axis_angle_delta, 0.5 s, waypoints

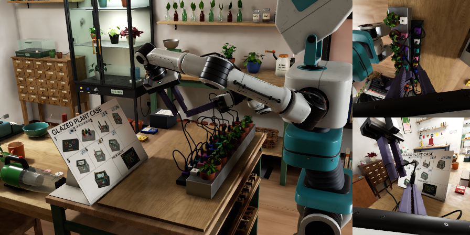R 498 121 248, 74 62 -26, 54 -78 -32, 4. L 512 177 277, -28 -39 -88, 92 15 -36, 33. Base. Camera -57 1386 721, 41 -85 -33, -90 -43 -3

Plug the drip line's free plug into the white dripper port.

right position: 0.1 0.5 -0.6; rotation: 0.87 0.00 -0.49 0.6; gripper: 0.0
left position: 0.6 -1.8 0.6; rotation: 0.54 0.73 0.41 1.8
base: 0.0 0.0 0.0
